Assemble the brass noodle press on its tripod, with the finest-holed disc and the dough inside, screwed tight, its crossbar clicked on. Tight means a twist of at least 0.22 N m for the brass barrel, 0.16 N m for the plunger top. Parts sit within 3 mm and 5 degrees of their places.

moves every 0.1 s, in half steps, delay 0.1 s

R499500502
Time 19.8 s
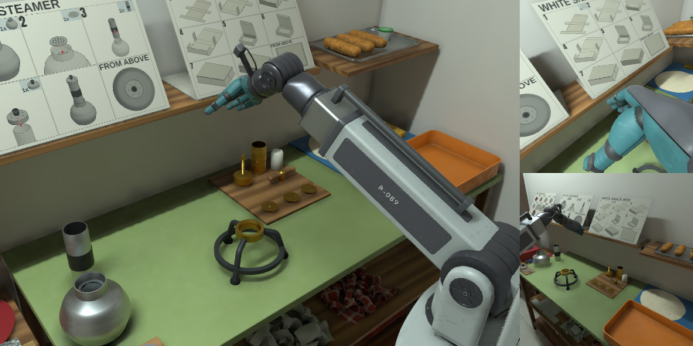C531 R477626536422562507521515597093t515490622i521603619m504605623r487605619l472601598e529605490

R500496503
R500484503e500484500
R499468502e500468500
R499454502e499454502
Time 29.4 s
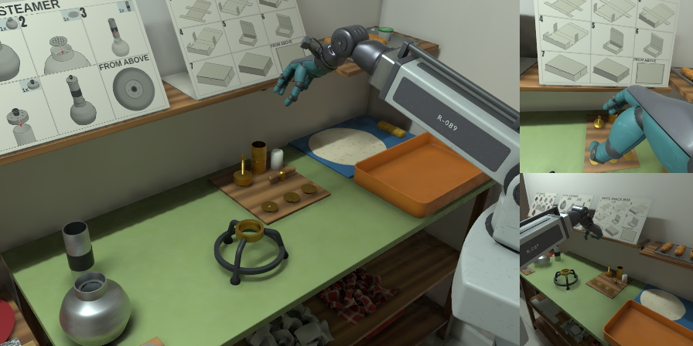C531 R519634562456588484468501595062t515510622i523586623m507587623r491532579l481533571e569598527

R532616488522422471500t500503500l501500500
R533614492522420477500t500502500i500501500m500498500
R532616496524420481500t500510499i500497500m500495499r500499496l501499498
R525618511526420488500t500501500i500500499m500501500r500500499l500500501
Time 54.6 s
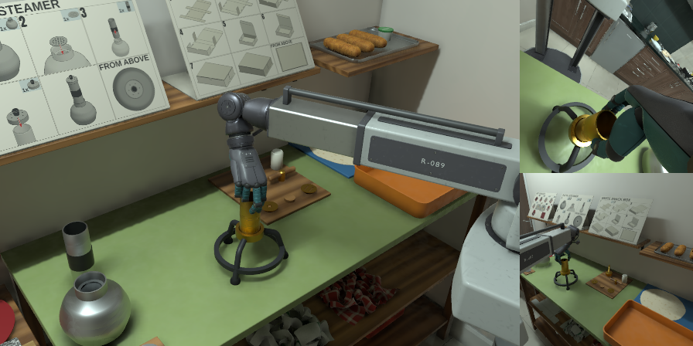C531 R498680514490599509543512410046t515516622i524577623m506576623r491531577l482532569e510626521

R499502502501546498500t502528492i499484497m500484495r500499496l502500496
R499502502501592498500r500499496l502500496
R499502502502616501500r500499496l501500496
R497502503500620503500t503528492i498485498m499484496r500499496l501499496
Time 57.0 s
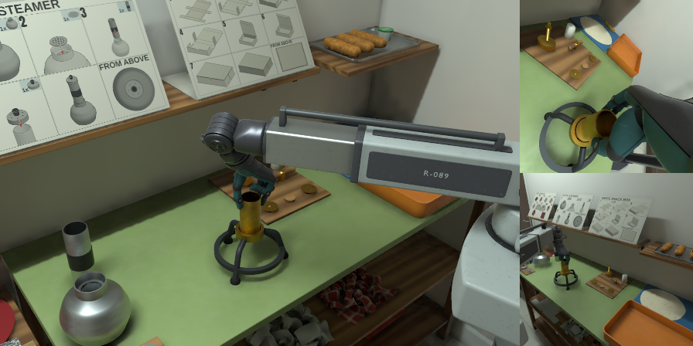C531 R499680514492599490585512551044t516516622i524575623m506575623r492528565l483531556e505627495

R500502503497504497500
hold
hold
R500502503500500500500t502522495i498488498m500489497
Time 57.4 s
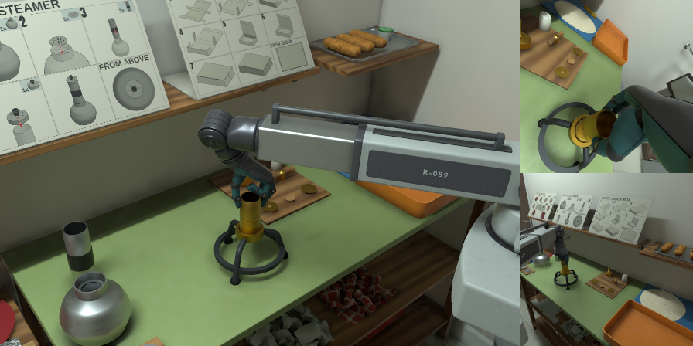C531 R499680514492599491591511540044t515516622i524576623m506575623r492528565l483531556e503627497

Rt501507499i499496500m500496499r500500499
Rt500499500i500501500m500501500r500500501
Rr499500500
Ri500501500m500501500r500500499
Rt500499500i500501500m500501500r500500499
Rt500497500i500503500m500503500
Rt500494500i500506500m500507500r500500503l500500503
Ri500507500m500507500r500501506l500500505
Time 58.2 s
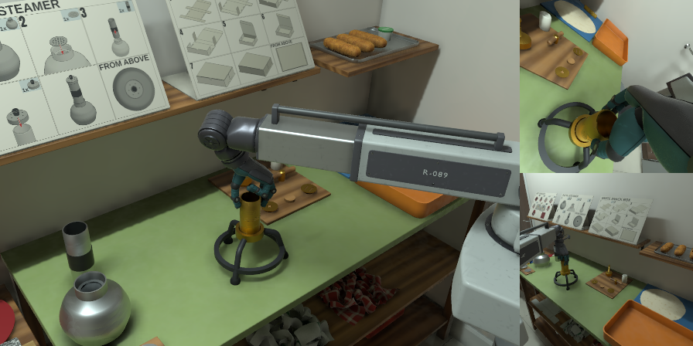C531 R498680514492599491591511540050t515513622i524578623m506578623r492528565l483531557e503627497

Rt500498500i500504500l500501510
R500500503500492500500t500501500l500500506
R500498503499452502500r500501503
R500496503499406502500r500501503l500500502
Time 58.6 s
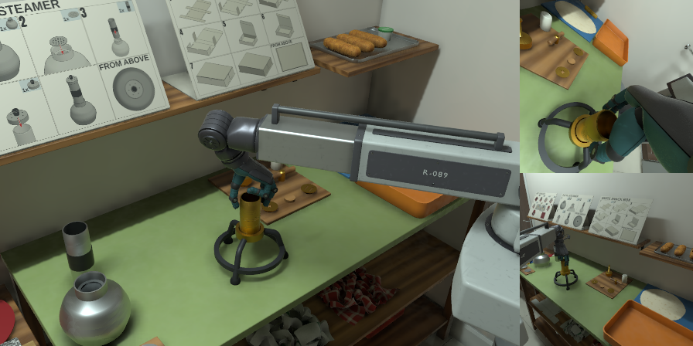C531 R498680515492599491590511542060t515509622i524584623m506584623r492529572l483531564e503627497

R500496503500382500500l500501503
R497498503500378500500r499501503
R497500503500374500500r499501503l500501502
R497500500502376501500l500501502
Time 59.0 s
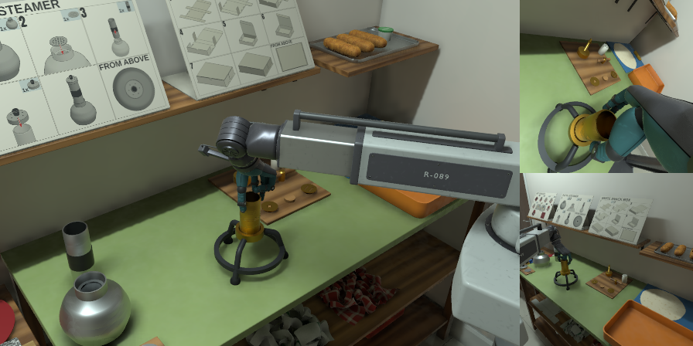C531 R498680515501599486537513592060t515510622i524584623m506585623r492530575l482531567e515627488

R499500502500376503500l500501502
R499498502500378503500l500501502
R499498502500378503500
R497498500500378503500
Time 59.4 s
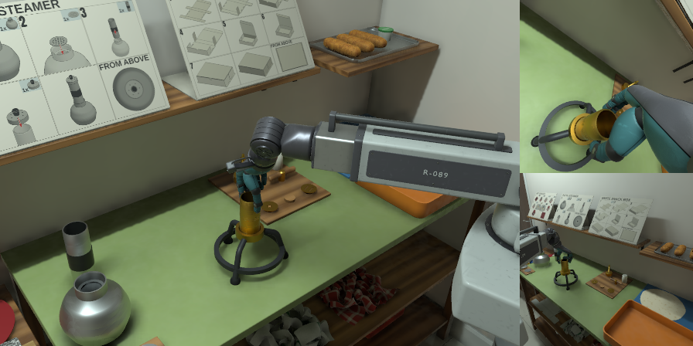C531 R498680515512599492451513586060t515510622i524584623m506585623r491531578l482532569e533626489

R497500500499376502500l500500501
R500500500499378502500
R500500500497378503500l500500501
R500498500497378503500
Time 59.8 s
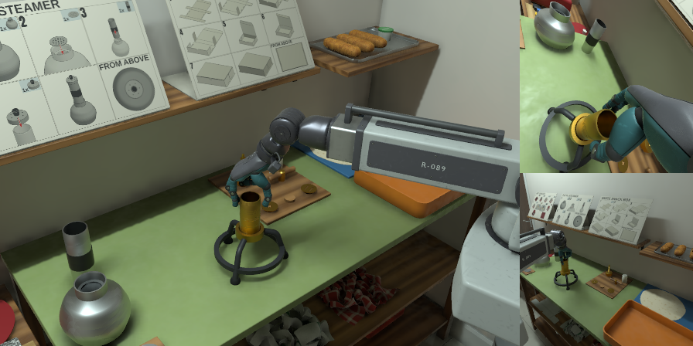C531 R498680514514599506401514506060t515510622i524584623m506585623r491531578l482532570e541626505

R499498502497378500500
R502500501497378500500
R502500501496376499500
R502500501496376499500
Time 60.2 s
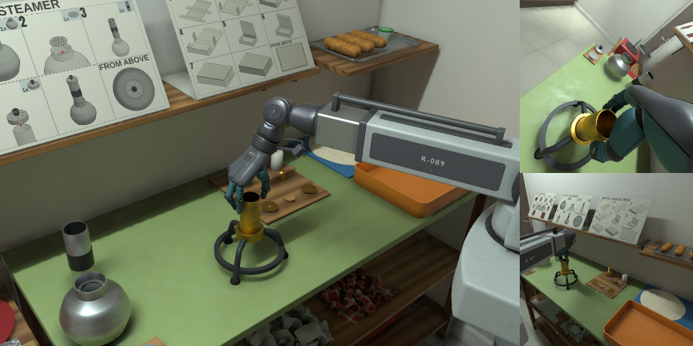C531 R498680514506599514425514435060t515510622i524584623m506585623r491531578l482532570e535626516

R500500500497376497500
R502500501498376499500
R503500503498376499500
R503500503497384497500
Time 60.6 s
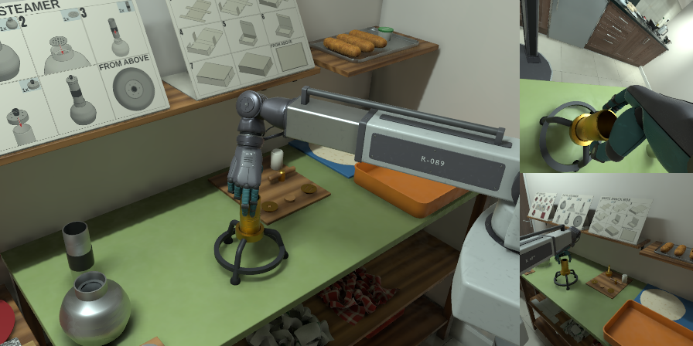C531 R498680514494599513504514401060t515510622i524584623m506585623r491531578l482532570e518626522

R502500501498426496500
R499498502500472497500
hold
hold
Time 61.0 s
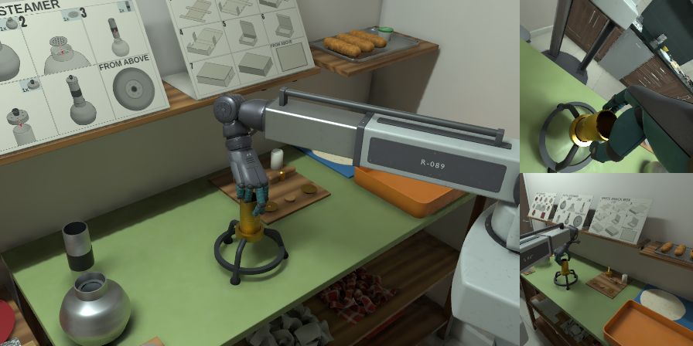C531 R498680514489599508555513417060t515510622i524584623m506585623r491531578l482532570e508627520

Rt500502500m500498500
Rt500505500i500497500m500495500
Rt500505500m500495500
Ri500497500m500495500
Rt500502500i500497500m500494500
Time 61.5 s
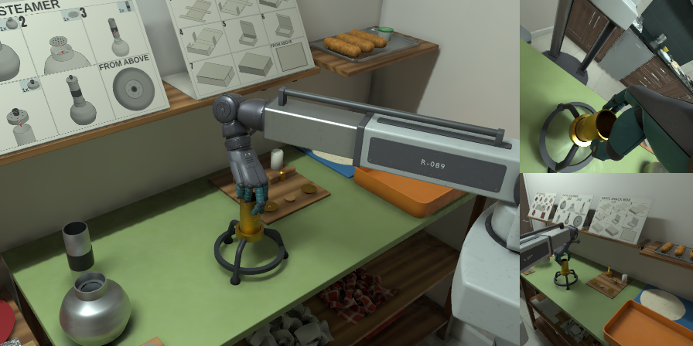C531 R498680514489599508555512417052t515514622i524582623m506580623r491531578l482532570e507627520

Ri500497500m500494500
Rt500502500m500499500
Rt500498500i500497500
Ri500496500
hold
Rt500506499m500496499
